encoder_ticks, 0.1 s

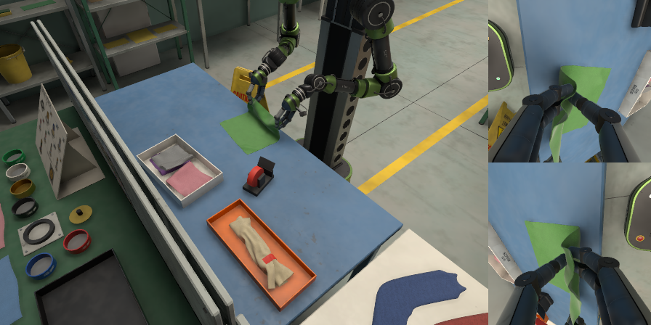R joints -36 -34 139 -41 -48 -128, 378 -101 74, 46 13 -88, -89 6 -46, 0, tips 0 -9 146, 12 5 147, -12 3 147. L joints -26 -32 138 -28 -42 -143, 399 110 75, 46 -15 -88, 89 1 46, 0, tips 0 5 146, 12 -3 147, -12 -3 147. Torso joints 578. Base. Camera 1140 888 944, -40 -57 -72, -80 60 -3
1643,1661,3624,1583,1502,592,0,0,-9,146,12,5,147,-12,3,147,1747,1683,3615,1735,1567,427,0,0,5,146,12,-3,147,-12,-3,147,578,0,0,2048

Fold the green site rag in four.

1727,1736,3633,1763,1412,418,0,0,10,136,12,-9,140,-12,-13,139,1800,1771,3614,1877,1429,292,0,0,-13,136,12,11,140,-12,11,140,578,0,0,2048
